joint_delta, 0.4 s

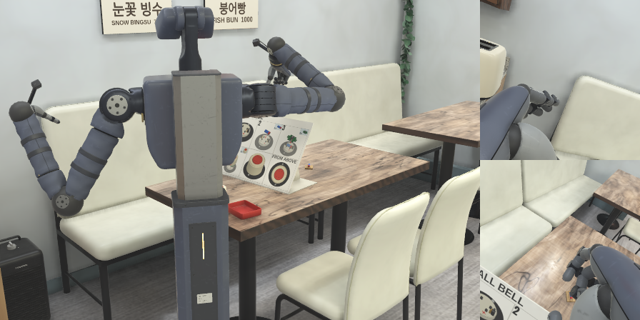R joints 72 67 -40 110 59 -99 80, 545 -382 387, 24 25 -94, 71 -71 -1, 25, tips 16 19 107, 16 74 108, 6 43 74, -10 40 66, -22 39 60. L joints -12 27 76 131 78 -80 44, 343 492 344, 73 -51 -45, -64 -74 -19, 96, tips 15 12 123, 21 -106 124, 4 -106 125, -13 -107 122, -28 -104 102. Torso joints 660. Base. Camera -1554 152 713, 94 -18 -28, -19 -98 -1

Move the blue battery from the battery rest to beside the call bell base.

R362602508418543730369501t500500500i500500500m500500500r500500500l500500500 L500499500500500500499500 B500500500
